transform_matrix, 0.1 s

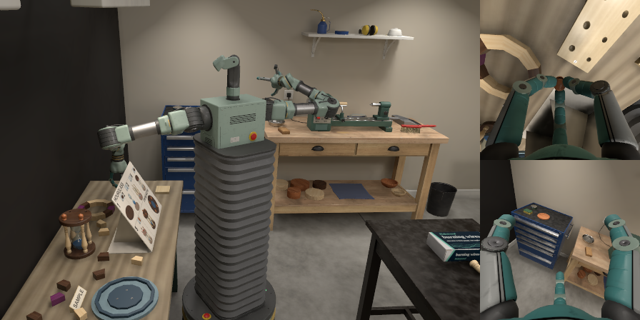R 385 -514 587, 96 -19 -19, -24 -92 -29, 142, tips 0 -82 147, 71 41 147, -71 41 147. L 379 467 104, 0 0 -100, 53 -85 0, 12, tips 0 14 145, 13 -7 145, -12 -7 145. Base. Camera -1510 1016 1014, 76 -53 -37, -56 -83 4
right matrix: 0.115 -0.243 0.963 0.385 -0.329 -0.924 -0.194 -0.514 0.937 -0.295 -0.186 0.587; gripper: 0.142; thumb: 0.000 -0.082 0.147; index: 0.071 0.041 0.147; middle: -0.071 0.041 0.147
left matrix: 0.849 0.529 0.003 0.379 0.529 -0.849 -0.001 0.467 0.002 0.003 -1.000 0.104; gripper: 0.012; thumb: 0.000 0.014 0.145; index: 0.013 -0.007 0.145; middle: -0.012 -0.007 0.145
base: 0.000 0.000 0.000

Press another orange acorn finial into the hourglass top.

right matrix: 0.114 -0.243 0.963 0.385 -0.329 -0.924 -0.195 -0.514 0.938 -0.295 -0.185 0.587
left matrix: 0.849 0.529 -0.001 0.337 0.529 -0.849 -0.001 0.511 -0.002 0.000 -1.000 0.123; gripper: 0.017; thumb: 0.000 -0.010 0.129; index: -0.017 0.010 0.120; middle: 0.018 0.010 0.120
